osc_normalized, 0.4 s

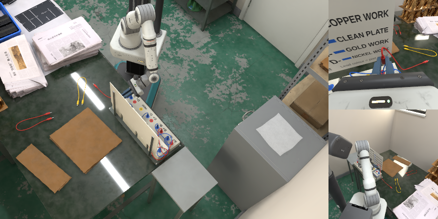R 541 108 196, 60 -65 -48, -73 -68 0, 11. Base. Camera 1517 449 1888, -50 -4 -87, -26 96 10

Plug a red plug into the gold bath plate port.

[0.036, 0.043, -0.323, -0.053, -0.044, 0.034, 1.00, 0.000, 0.000, 0.000]
